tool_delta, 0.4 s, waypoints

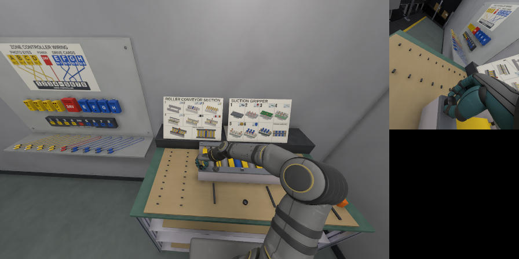R 37 595 449, -7 100 -2, -83 -5 55, 15, tips 11 26 104, 18 53 105, 3 54 104. Base. Camera 715, 0 60 80, 100 0 0

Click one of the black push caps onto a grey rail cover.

R500500498501500500485t503519494i499488496m501494499
